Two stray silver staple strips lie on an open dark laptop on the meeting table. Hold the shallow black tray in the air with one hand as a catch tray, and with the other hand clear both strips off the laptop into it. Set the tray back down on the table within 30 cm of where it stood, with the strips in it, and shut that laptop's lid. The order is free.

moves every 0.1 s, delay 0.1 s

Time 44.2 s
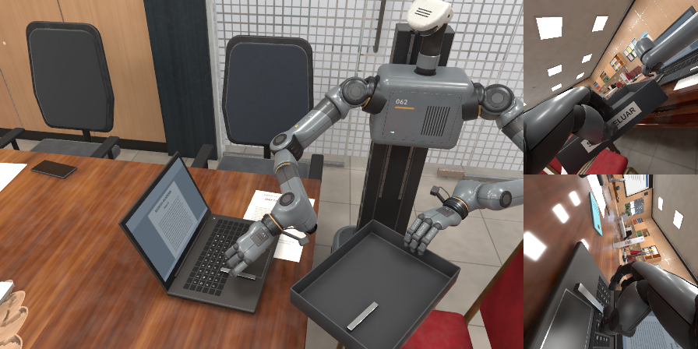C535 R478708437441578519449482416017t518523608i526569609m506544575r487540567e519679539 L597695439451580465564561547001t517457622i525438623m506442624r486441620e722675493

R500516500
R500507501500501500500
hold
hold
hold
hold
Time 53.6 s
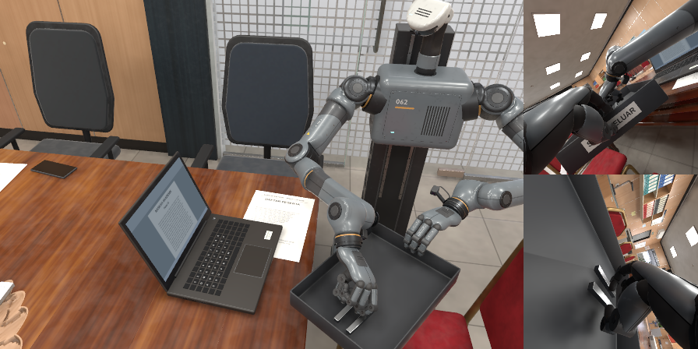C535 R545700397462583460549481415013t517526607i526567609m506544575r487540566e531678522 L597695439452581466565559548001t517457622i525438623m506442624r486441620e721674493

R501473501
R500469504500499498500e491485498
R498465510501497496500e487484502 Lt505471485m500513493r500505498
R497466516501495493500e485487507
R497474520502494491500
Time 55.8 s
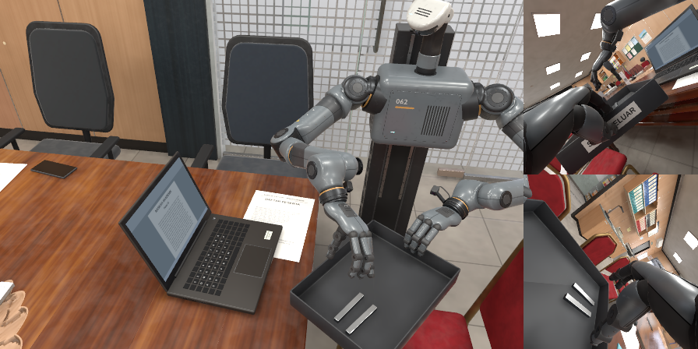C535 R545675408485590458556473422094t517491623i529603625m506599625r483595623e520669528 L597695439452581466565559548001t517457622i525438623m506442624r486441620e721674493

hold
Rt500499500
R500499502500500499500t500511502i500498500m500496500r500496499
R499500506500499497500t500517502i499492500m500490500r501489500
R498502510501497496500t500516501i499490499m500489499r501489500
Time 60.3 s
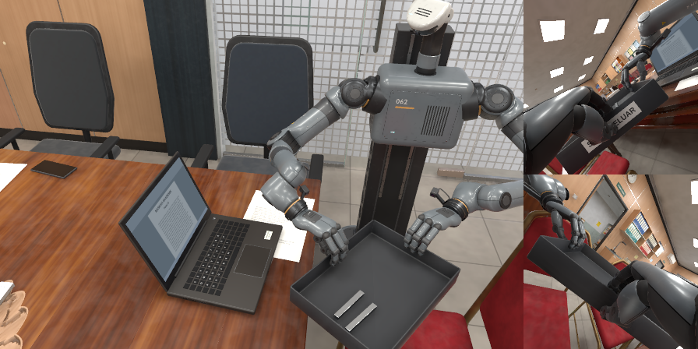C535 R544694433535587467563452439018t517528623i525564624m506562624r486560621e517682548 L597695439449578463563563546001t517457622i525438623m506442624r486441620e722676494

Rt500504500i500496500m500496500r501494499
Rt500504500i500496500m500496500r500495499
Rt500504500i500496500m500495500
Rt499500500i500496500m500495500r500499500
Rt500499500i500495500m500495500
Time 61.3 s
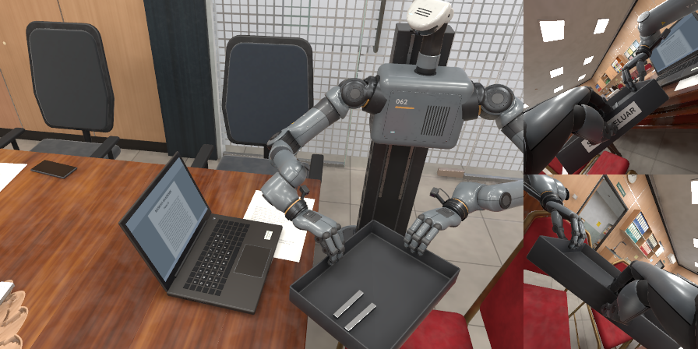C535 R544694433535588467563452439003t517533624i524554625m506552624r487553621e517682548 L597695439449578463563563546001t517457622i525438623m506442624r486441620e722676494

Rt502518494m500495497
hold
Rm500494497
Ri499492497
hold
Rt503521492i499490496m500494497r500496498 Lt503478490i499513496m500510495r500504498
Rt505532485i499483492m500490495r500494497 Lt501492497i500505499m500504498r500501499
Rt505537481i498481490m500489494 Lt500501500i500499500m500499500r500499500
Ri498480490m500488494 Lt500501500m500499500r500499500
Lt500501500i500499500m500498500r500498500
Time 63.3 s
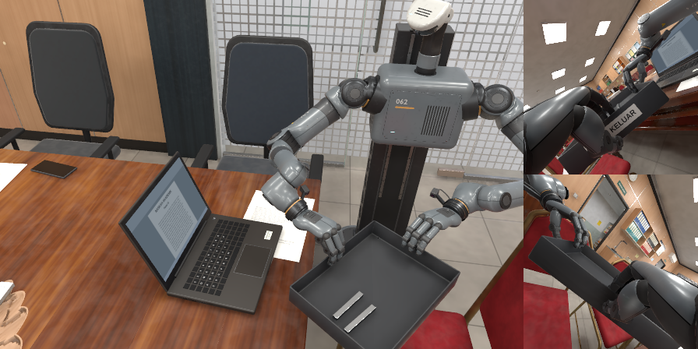C535 R544695433534588468564453439000t517536623i524553624m506551624r487552621e517681548 L597695439448577462562564545039t517481623i526424624m506426625r485426621e722677495

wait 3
L500498501
L501490501
L501481501
L502473502
L502468503
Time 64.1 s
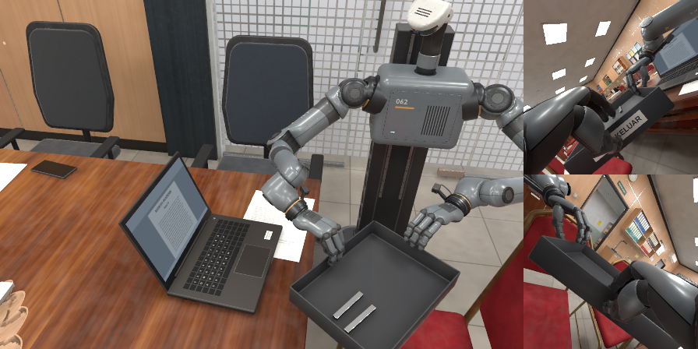C535 R544695433534588468564453439000t517536623i524553624m506551624r487552621e517681548 L598689439448577462562564545038t517481623i526426624m506426625r485426621e722675494

L502468502
L502471502
L501483501
hold
L500499501
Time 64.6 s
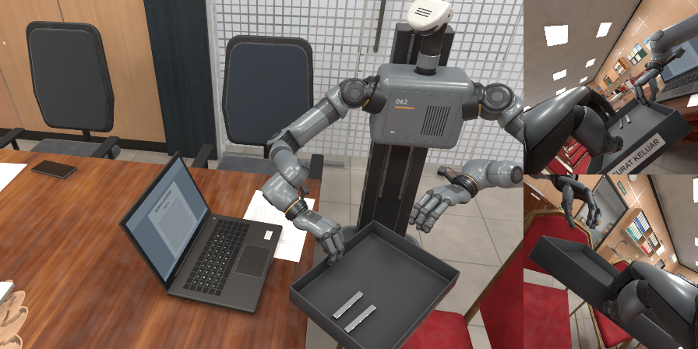C535 R544695433534588467564453439000t517536623i524553624m506551624r487552621e517681548 L598676440448577462562564545038t517481623i526426624m506426625r485426621e724668491

hold
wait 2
R500498500 L500501500
R500497500
hold
hold
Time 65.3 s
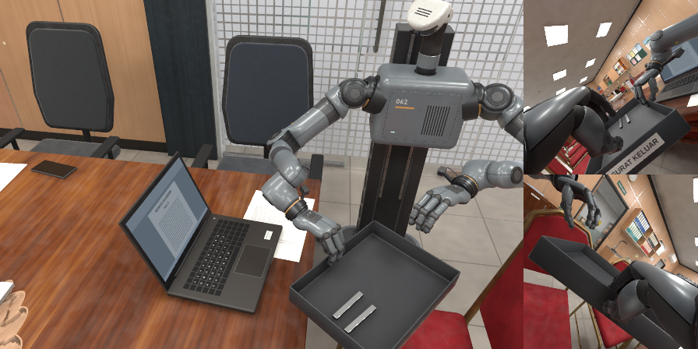C535 R544694433534588468564453439000t517536623i524553624m506551624r487552621e517681547 L598676440448577462562564545038t517481623i526426624m506426625r485426621e724668491

Rt506536481m500488493r500494497
hold
R497496503498502499500 Lt500495500i500504500m500506500r500505500
R490492506498504499500 Lt500490500i499510500m500511500r501511500
R483487509499506499500 Lt500498501i500503501m500501500r500505500
R478481512498507499500 Lt501491498i500505499m500502499r500504500
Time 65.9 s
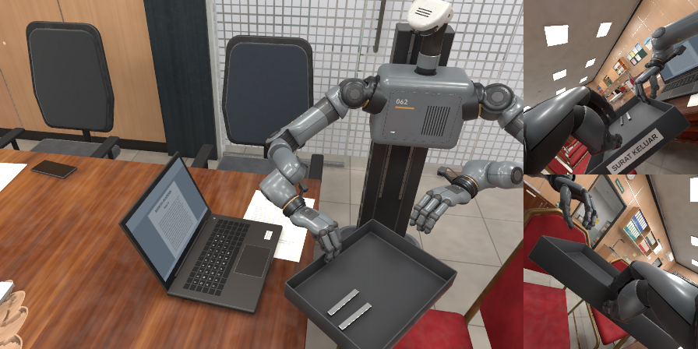C535 R541692434533588466561453437000t517536623i524553624m506551624r487552621e516681549 L598676440448577462562564545025t517474623i525432624m506433625r486433621e724668491

R475479514498508499500 Lt500500501i500501500m500503500r500502500
R471477516499510499500e489490524 Lt500497500i500505500r500503500
R467475518499511499500 Lt499499501i500503501m500504501
R463473519498512499500 Lt500491498i500504499m500503499
R462472520498513499500 Lt502477493i499511496m500507497
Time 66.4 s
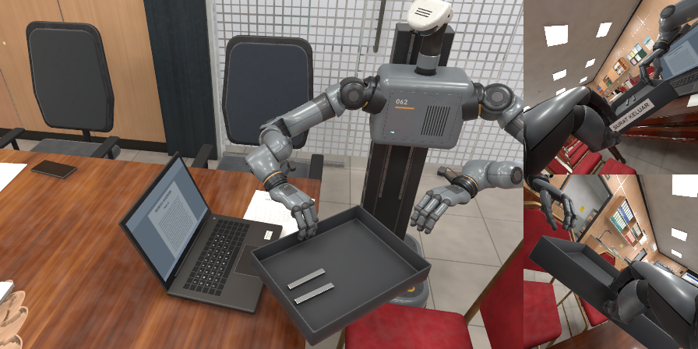C535 R524681443526588460548452426000t517536623i524553624m506551624r487552621e511676561 L598676440448577462562564545018t517471624i525436625m506436625r486436621e724668491

R462472520499513499500 Lt500500501i500501500m500500499
R462472520499513499500 Lt499507502i500497501m500498501
R462472519499513499500
R461471519498513500500
R461471520498513500500
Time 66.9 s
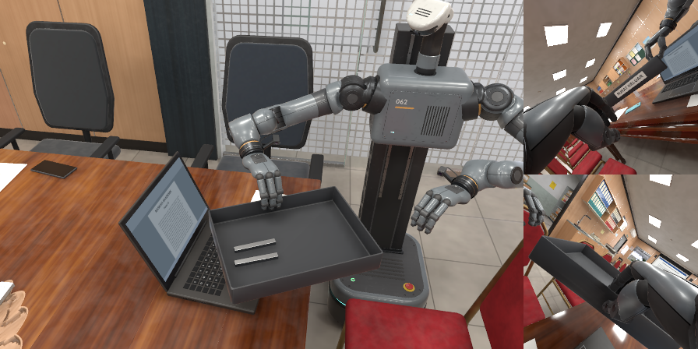C535 R502666454516588455528452417000t517536623i524553624m506551624r487552621e508670573 L598676440448577462562564545015t516469623i525437624m506437624r486436621e724668491

R462472520499514500500e497489515
R461472520499514500500e497488513
R461472520498513500500e498490510
R462473520498513500500
R460475521499514500500
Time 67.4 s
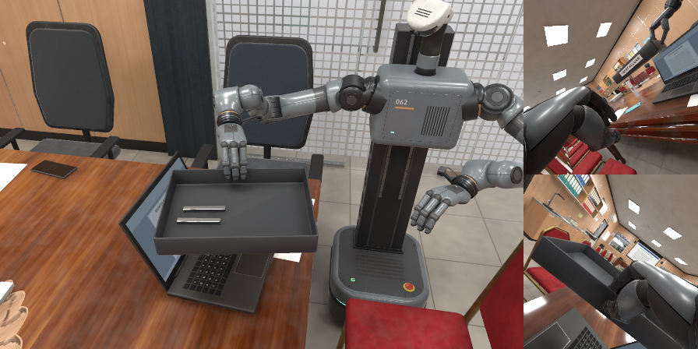C535 R480651465504588452506452413000t517536623i524553624m506551624r487552620e507664581 L598676440448577462562564545016t516469624i525437624m506437625r486436621e724668491

R459479523499513500500
R458483525498513501500
R458487526498514501500
R458491527499514500500
R459494528499513501500
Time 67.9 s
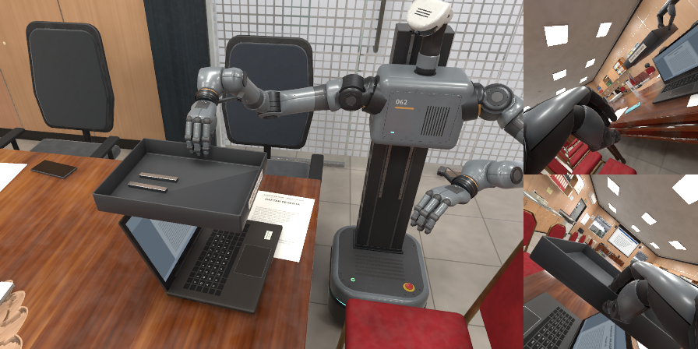C535 R457642479492588453483452414000t517536623i524553624m506551624r487552620e506660584 L598676440448577462562564545016t516469624i525437624m506437625r486436621e724668491

R459497529499513501500e502500509
R459500530498513501500e502500509
R459500530498512501500t507536481m500487492
R459500530499512501500 L501500501
R459500530499513501500 L494501499501500501500
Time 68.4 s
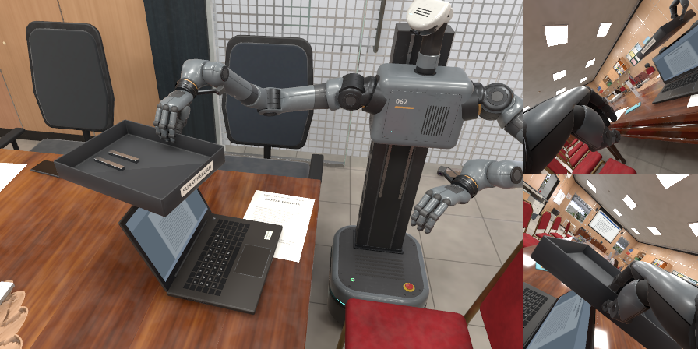C535 R434642496481588456463452421000t517536623i524553624m506551624r487552620e507659587 L598676440448577462562564545016t516469624i525437624m506437625r486436621e724668491

R459500529499513502500 L482502495503501501500
R459501529499513502500 L469504492504501502500
R458501529499512501500 L460505492504501502500e462512484
R458503529499512501500 L454507496505502501500e457510484
R460508528499512502500 L451507500505503501500e455506485
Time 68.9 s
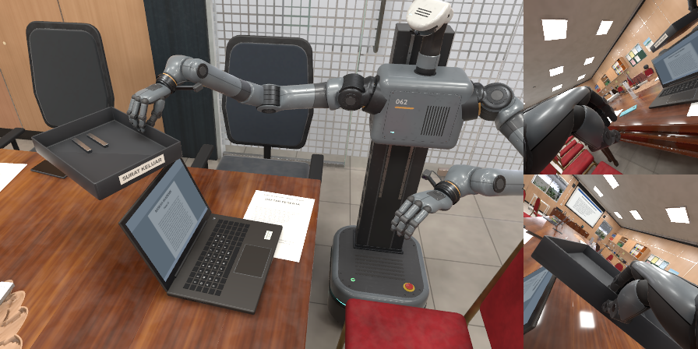C535 R411644513472588462445453431000t517536623i524553624m506551624r487551620e506656586 L583679437446578468562563548016t516469624i525437624m506437625r486436621e712671485

R465516526499511502500 L450508505504503500500e454503488
R470528522499510502500 L450509510504504499500e454501491
R477538515499507502500 L451509514503504498500
R486546509499504501500 L452510517503504498500
R494548504499502502500e506523505 L453510521502505497500e458490496
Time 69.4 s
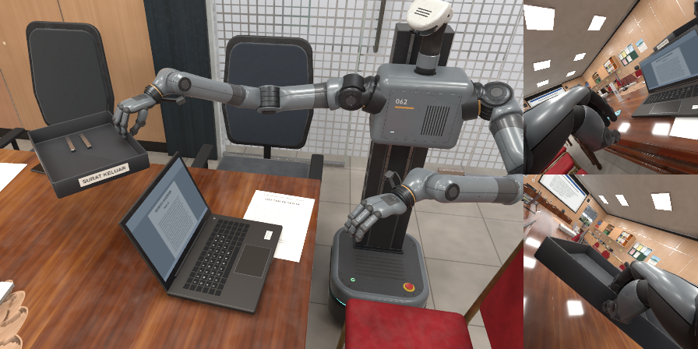C535 R394660525465588468434452442000t518536623i524553624m506551624r487550620e505656584 L555684443446581479567557548016t516469624i525437624m506437625r486436621e687672480

R499549501499501502500e507524506 L455510524501505496500e460485496
R501550500 L457510527501505496500e460485499
R502549500 L459511530501505496500e461479500
R506547498499500502500 L460512533500505495500e460471501
R513543497 L462513535499505494500e459469505
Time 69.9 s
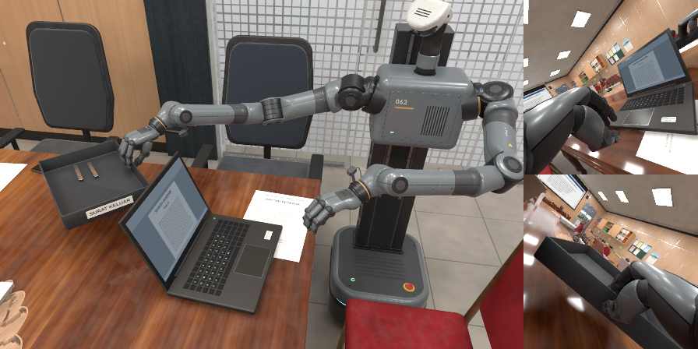C535 R394688526464588468433452443000t518536623i524553624m506551624r487550620e509668585 L531691458451586486575550542016t516469624i525437624m506437625r486436621e664664479

R518535496 L466513535498505494500e459480511
R522529495t505536481 L468514537497506494500e461488516
R521523495 L475518532498505495500e467489516
R516520496 L483525523499503496500e475488514
R511516497 L492528513499501498500e484492510
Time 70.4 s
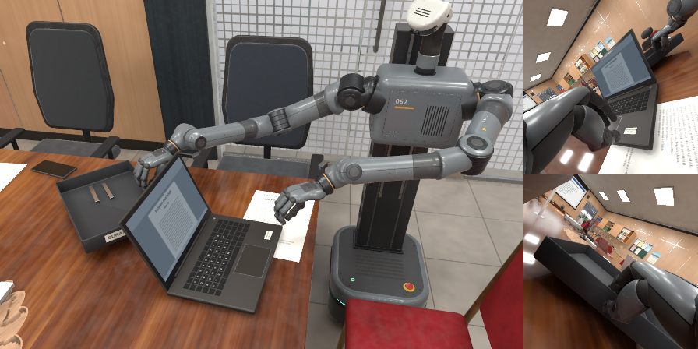C535 R403707523464588468433452443000t517536623i524553624m506551624r487551620e516680589 L514700476459590487584543533016t516469624i525437624m506437625r486436621e643653485

R507512498 L498526506e490497507
R505506499498499502500 L501517502e495499504
L502507499
R502498500499500502500
hold
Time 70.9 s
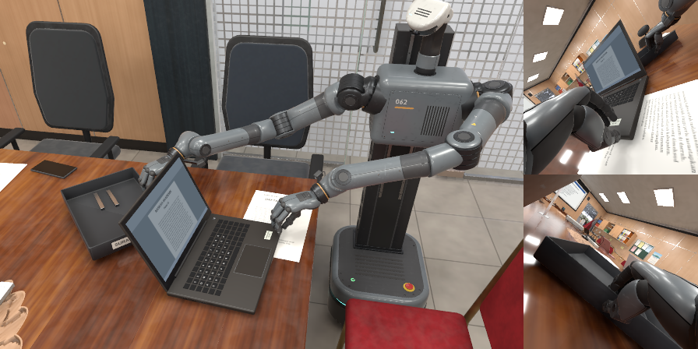C535 R405712522463587467434451443000t517536623i524553624m506551624r487551620e519684590 L513710478460591486585542532016t516469624i525437624m506437625r486436621e637651489

R500498500
hold
hold
hold
hold
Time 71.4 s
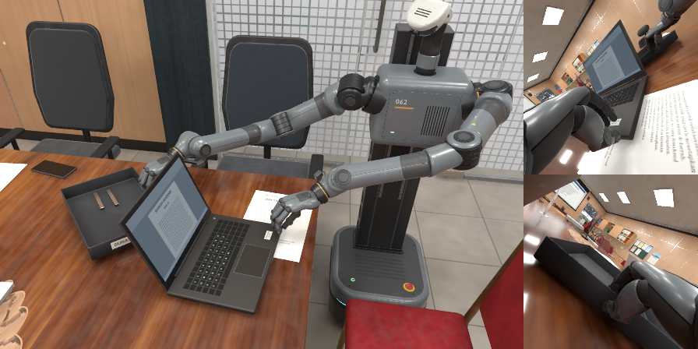C535 R405712522463587468434451443000t517536623i524553624m506551624r487551620e519684590 L513710478460591486585542532016t516469624i525437624m506437625r486436621e638651489

L502499500
hold
L501499500
hold
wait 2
R501500500
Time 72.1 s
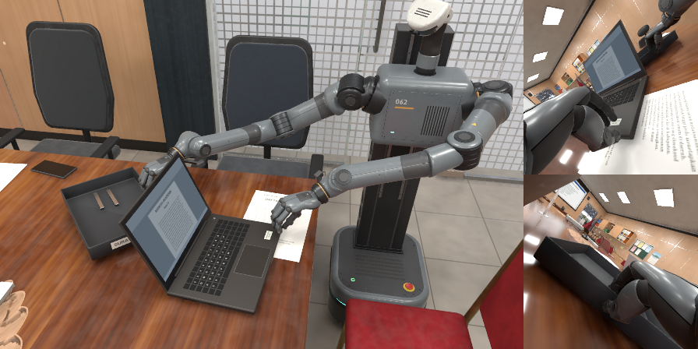C535 R405712522463587468434451443000t517536623i524553624m506551624r487551620e519684590 L513710478460591486585542532016t516469624i525437624m506437625r486436621e638651489

R501502500
R501504500
R501503500
R501503501
R501505501
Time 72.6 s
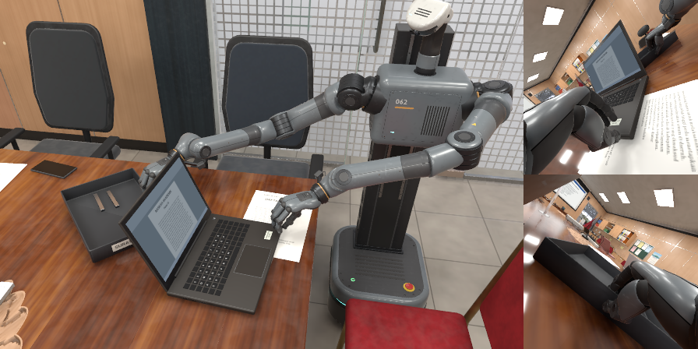C535 R405714522463587468434451443000t517536623i524553624m506551624r487551620e519685589 L513710478460591486585542532016t516469624i525437624m506437625r486436621e638651489

R501498500
R500498500
hold
hold
hold
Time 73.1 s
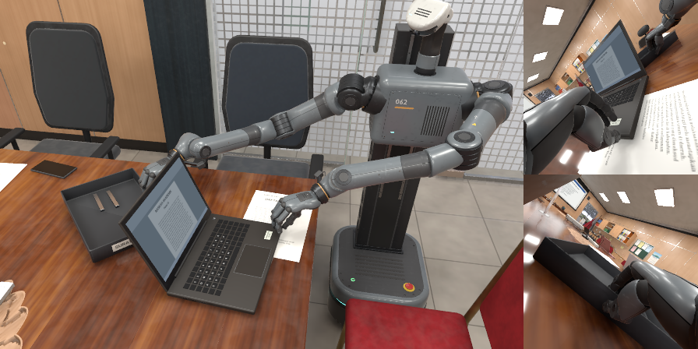C535 R405714522463587468434451443000t517536623i524553624m506551624r487551620e519685590 L513710478460591486585542532016t516469624i525437624m506437625r486436621e638651489

hold
R501499500500500500500t502523491i499487495m500492496r500498499
Rt500504499i500498499m500499499r500499500
Rt500499500i500501500m500501500r500501500
Rt500499500m500501500r500501500
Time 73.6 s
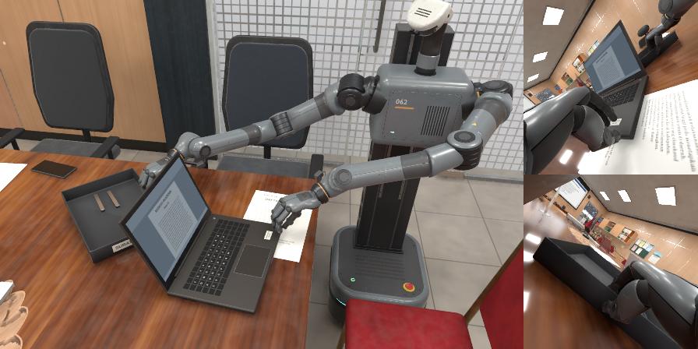C535 R405713522464588468434452442002t517535623i524555624m506552624r487551620e519684589 L513710478460591486585542532016t516469624i525437624m506437625r486436621e638651489

Rt500499500i500501500m500502500r500502500
R500500501t500498499i500502499m500502499r500503500
Rt500494500i501507500m500511500r499509500
Rt500487500i501515500m500514500r499510500
Rt500486501i502516501m500518501r499514500
Rt500492500r499511501
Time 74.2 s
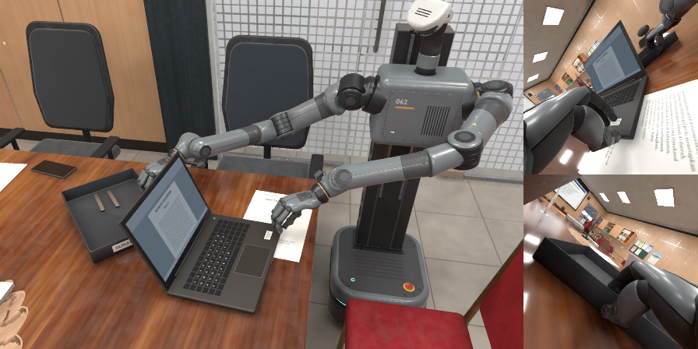C535 R405713522463587468434451443018t517528623i525563624m506562624r486560620e519684590 L513710478460591486585542532016t516469624i525437624m506437625r486436621e638651489

Rt500497500r499510501
hold
hold
hold
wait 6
R501497500
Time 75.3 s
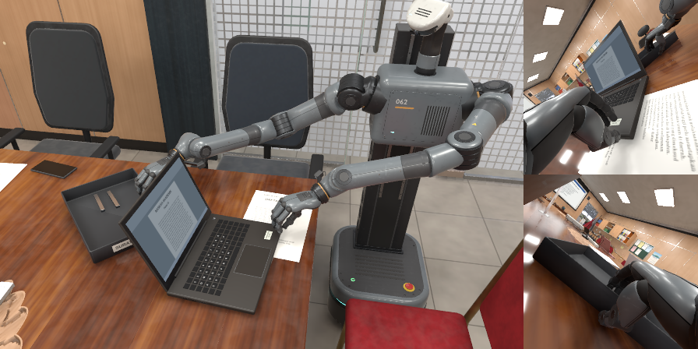C535 R405714522463587468434451443038t517519623i526574625m506574625r485574621e519684590 L513710478460591486585542532016t516469624i525437624m506437625r486436621e638651489

R501491500
R500485500
R500480500
R501476500
R501472500
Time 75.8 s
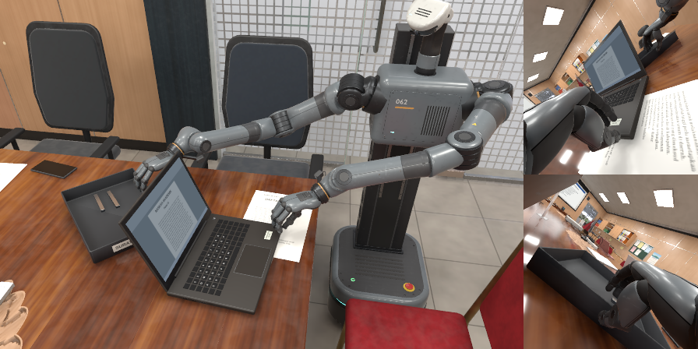C535 R405706522463587468434451443038t517519623i526574625m506574625r485574621e518683591 L513710478460591486585542532016t516469624i525437624m506437625r486436621e638651489

R500469500
R500471500
R501478500
R500488500
hold
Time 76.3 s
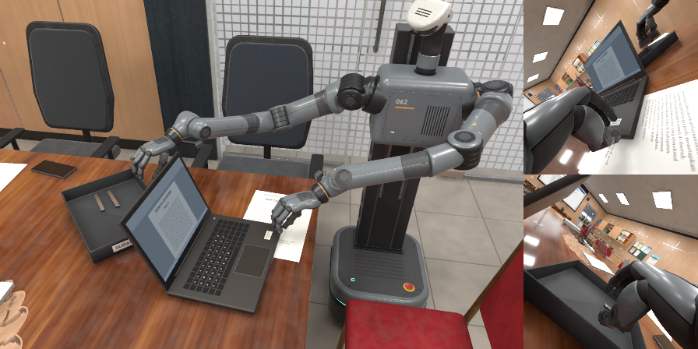C535 R405692522463587468434451443038t517519623i526574625m506574625r485574621e516679592 L513710478460591486585542532016t516469624i525437624m506437625r486436621e638651489

R500500500
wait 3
R501501500
hold
R500501500
hold
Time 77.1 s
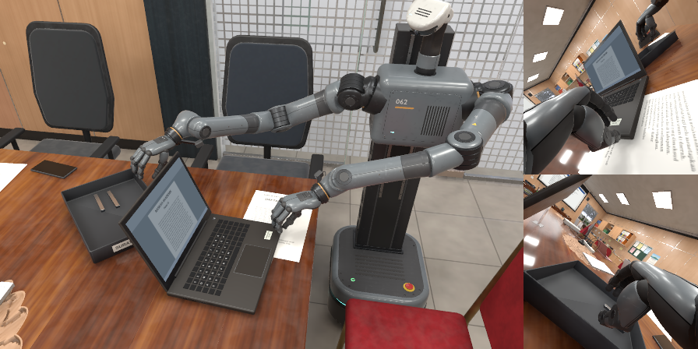C535 R405693522463587468434451443038t517519623i526574625m506574625r485574621e516679592 L513710478460591486585542532016t516469624i525437624m506437625r486436621e638651489

hold
hold
L502501500499501500500
L503502499498502499500
L503504499498502499500
L502504499
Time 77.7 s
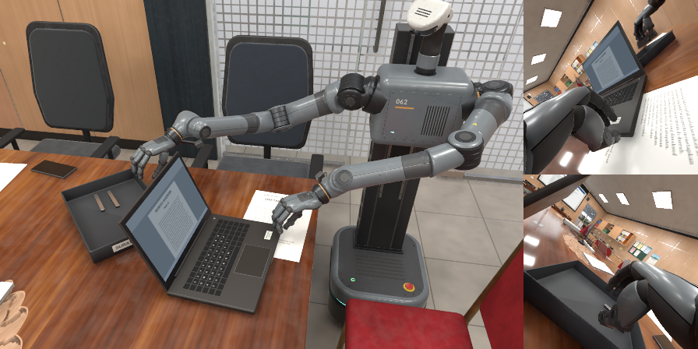C535 R405693522463587468434451443038t517519623i526574625m506574625r485574621e516679592 L514710478461591485586542530016t516469624i525437624m506437625r486436621e638651488

L502505499500501500500
L501505499
L501506500
L500506501
L500505500
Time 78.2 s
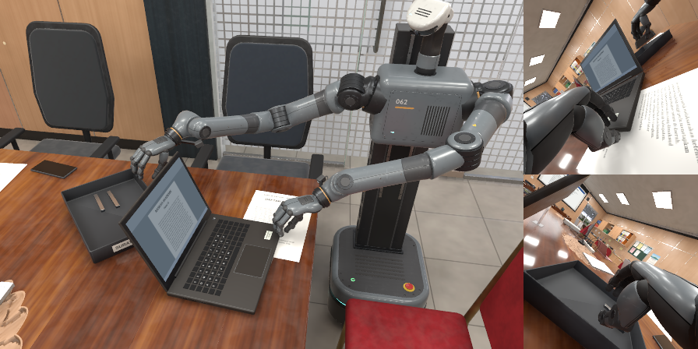C535 R405693522463587468434451443038t517519623i526574625m506574625r485574621e516679592 L514713478460591485586542529016t516469624i525437624m506437625r486436621e638652489

L500505500
L501505500
L501507501
L500509500
L500511500
